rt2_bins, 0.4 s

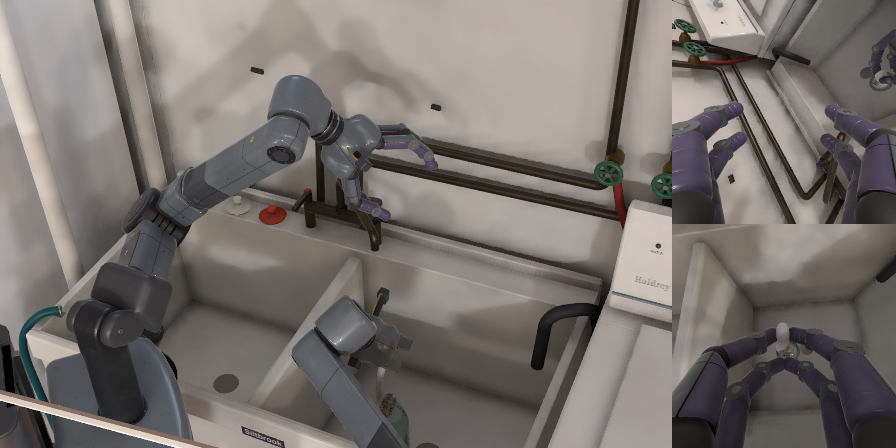R 539 287 333, 38 44 -81, 68 -73 -7, 8, tips 22 -14 174, 22 13 174, -22 6 175, -22 -6 175. L 623 386 638, 66 -9 -75, -75 -4 -66, 103, tips 22 61 176, 22 -62 176, -22 -61 176, -22 61 176. Camera 119 -934 1699, 21 75 -63, 95 -32 -6

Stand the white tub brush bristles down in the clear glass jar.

0 128 128 103 128 128 128 255 128 128 128 128 128 128 128 128 128 128 128 128 128 128 128 128 128 128 80 128 128 128 128 128 128 128 128 128 128 128 128
